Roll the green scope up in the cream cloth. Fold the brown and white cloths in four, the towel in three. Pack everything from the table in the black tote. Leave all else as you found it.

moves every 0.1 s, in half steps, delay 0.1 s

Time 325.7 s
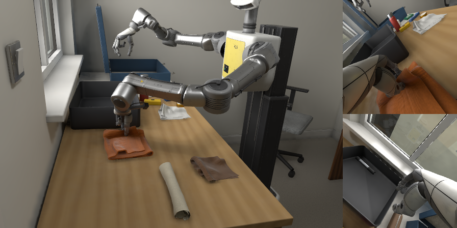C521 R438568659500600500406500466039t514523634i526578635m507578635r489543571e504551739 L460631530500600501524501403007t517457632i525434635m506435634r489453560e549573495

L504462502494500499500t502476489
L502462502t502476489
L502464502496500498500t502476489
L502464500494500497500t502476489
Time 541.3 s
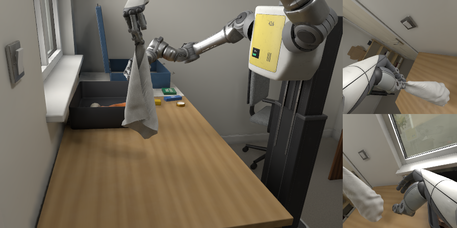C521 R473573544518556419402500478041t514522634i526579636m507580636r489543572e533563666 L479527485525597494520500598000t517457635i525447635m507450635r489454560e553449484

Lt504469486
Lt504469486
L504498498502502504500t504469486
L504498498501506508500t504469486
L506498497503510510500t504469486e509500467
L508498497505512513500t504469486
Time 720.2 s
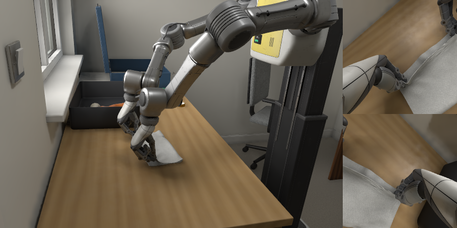C521 R471631532547587517418550471000t519553632i527560636m507550631r489546561e508534602 L492631480548587513584450521000t518455634i529446636m507449634r489453560e545511447

R492498499t502520490 L494498499498498500500t503471486
R494498499t502519490 L496498500t503471486
Rt502519490 Lt503471486
Rt502519490 Lt503471486
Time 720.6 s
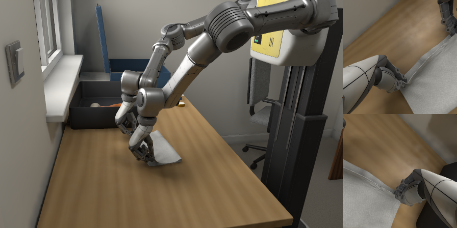C521 R469632531547586517418550471000t519553632i527560636m507550631r489546561e508534600 L491631480549586513583450522000t518455634i529446636m507449634r489453560e544511448

Rt502520490 Lt503471486
Rt502520490 Lt503471486
Rt502519490 Lt503471486
R502498502500500502500t501518490 Lt503472487i492515493
R502496502500500504500t500509496i497489496m499499500r500499503 L504498500500502502500t502482492i494509496m499504497r500502503
R502496502497500506500t499497501i498495498m500504503r500497507 L502498500499502506500t501493498i496503499m500499500r500503507
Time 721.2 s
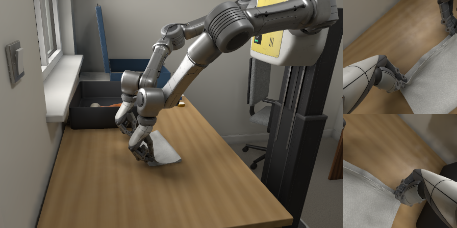C521 R469632531547587517418549471000t519553632i527560636m507550631r489546561e508534599 L491632480548587513584450522000t518455634i530447635m507449634r489453560e544511448

R502496502497500508500t497486503i499502499m501511504r500497508 L502498500499500508500t499504500i497494501m500492502r500500507
R502498500497500508500t498488503i499499499m500508503r500499507 L500496502497500510500t500502500i498499499m500495502r500502507
R498496500497500510500t497485502i499501499m501511503 L500496500497500512500t499505500i498496498m500493501r500501505
R496496500495500512500t499494501i500500499m500504501 L496496500497500512500t500502500i499498499m500497500
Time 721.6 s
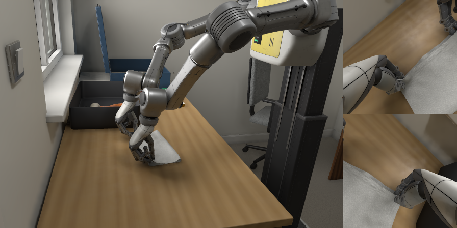C521 R469632531542589515416545470002t517542634i526560635m507558635r489543570e508534602 L490631479543589511587455522000t517457634i526442636m507442635r489456570e545511447

R494496499495500512500t499496500i500504500m500505500r500500501e498498504 L496496500499500510500t499505500i499495500m500496500e502504496
R496496500495500510500t500500499i500503500m499503500 L494494499499500510500t500502500i500497501e502502498
R494494499497500510500t499497499i500505500m500505500 L494494499497500512500t499505500i501495500m500495500
R494494499497500510500t500499500i500502500m500502500 L494496499497500512500t500502500i501498500m500498500
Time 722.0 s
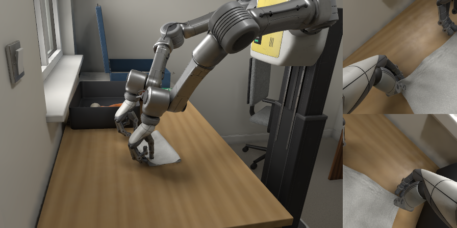C521 R467631530535593512412537469011t516537634i525564635m507564635r489543571e507533604 L488631479537593510590462523007t517461634i525438635m507438635r489456571e547511445

R492494497495500512500t499496500i500505500m500504500 L492496499497500512500t499504500i500496500m500496500
R490494499495500512500 L490494497497500512500t500502500i500498500m500498500
R490496499497500512500t499494500i500506500m500506500 L490494497499500512500t499504500i500495500m500495500
R488494497497500510500t500498500i500502500m500502500 L488494497499500512500t500501500i500499500m500498500
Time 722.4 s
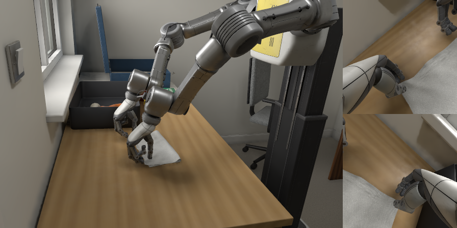C521 R464630530527596510410528468022t515532634i525570635m507570635r489543571e507534606 L485630478528596507593471524017t516466634i526433635m507433635r489456571e549514442

R488494495495500510500t499496500i500504500m500504500 L488494497497500512500t499504500i500496500m500496500
R488492497495500512500i500502500 L488492495497500510500t500502500i500499500m500499500
R488488499497500512500t499497500i500503500m500503500 L488488495497500510500t499505500i500495500m500496500
R486482499497500512500t500498500m500502500 L486482497497500512500t500502500i500498500m500499500
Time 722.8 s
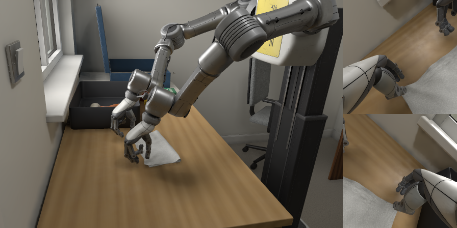C521 R461629528520598507408521468029t515528634i525573635m507573635r489543571e508535607 L483629477522597506594478524022t515469634i526430635m507430635r489456571e551515440

R486478497495500510500t500498500 L486478497497500512500t499504500i500496500m500496500
R490474497495500510500t500498500i500501500m500502500 L488474497499500510500t500501500i500499500m500498500
R494470499497500508500 L496472500499498508500t499503500i500497500m500496500e500488496
R500468502497500508500t500498500i500502500m500502500 L500470502499500506500t500501500i500499500m500499500
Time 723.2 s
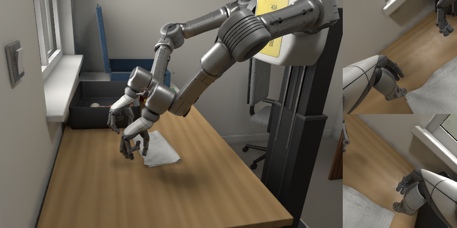C521 R458625528513599505407514467033t515526634i525575635m507575635r489543571e507534609 L479625476514599504596485524029t515472634i526426635m507426635r489456571e552515438

R504468502 L504468502497500506500t500503500i500497500m500498500
R506470503500500504500t500498500 L504468500i500499500
R506468503500500504500e493480505 L506468503500500504500t500503500i500498500m500498500
R506468503i500501500m500501500 L506468503500500504500
